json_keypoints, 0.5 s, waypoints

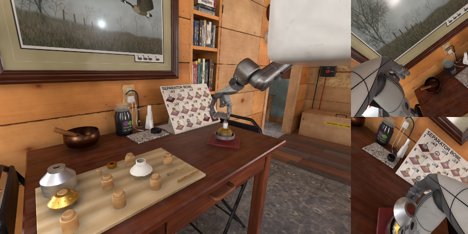R 524 -349 152, -1 0 -100, 100 -2 -1, 63, tips 12 10 134, 26 89 136, 8 91 136, -11 47 60. L 646 191 603, 0 0 -100, -100 0 0, 104, tips 9 10 133, 25 -112 135, 7 -113 135, -11 -113 131. Camera 25 315 351, 76 -60 -25, -62 -79 0
{"right": {"points": [524.4, -349.9, 271.8, 481.8, -348.7, 152.1, 565.3, -350.2, 151.5], "thumb": [12.0, 10.3, 133.8], "index": [26.2, 89.4, 135.6], "middle": [7.7, 90.5, 135.6], "ring": [-10.9, 47.1, 60.2]}, "left": {"points": [646.5, 190.9, 723.5, 584.4, 190.9, 603.6, 708.1, 190.9, 603.3], "thumb": [8.8, 9.9, 133.1], "index": [24.9, -112.5, 134.8], "middle": [6.5, -112.6, 135.3], "ring": [-11.4, -113.1, 131.3]}}

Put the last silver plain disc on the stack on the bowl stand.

{"right": {"points": [526.1, -398.5, 265.6, 491.0, -396.3, 145.9, 559.5, -400.4, 145.4], "thumb": [11.0, 22.4, 133.0], "index": [25.4, 83.2, 135.3], "middle": [6.8, 85.5, 134.6], "ring": [-10.9, 47.2, 60.2]}, "left": {"points": [646.5, 190.8, 723.3, 584.6, 191.0, 603.3, 708.3, 190.9, 603.2]}}
